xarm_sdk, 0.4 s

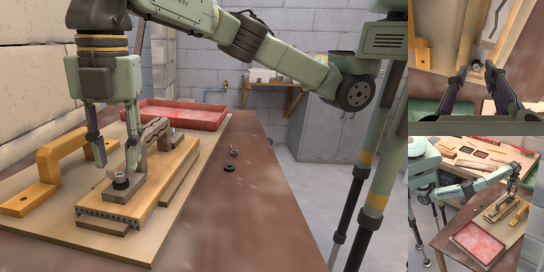R 537 578 997, 0 0 -100, -87 -49 0, 38. Base. Camera 266 811 1169, 42 -82 -38, -88 -47 2
arm.set_servo_cartesian([536.7, 577.8, 996.7, 180.0, 0.0, -60.8])
arm.set_gripper_position(266)
base.move(0.0, 0.0, 0.0)

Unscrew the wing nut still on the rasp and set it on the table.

arm.set_servo_cartesian([536.3, 578.0, 982.6, 180.0, 0.0, -78.0])
base.move(-0.2, 0.1, 0.0)
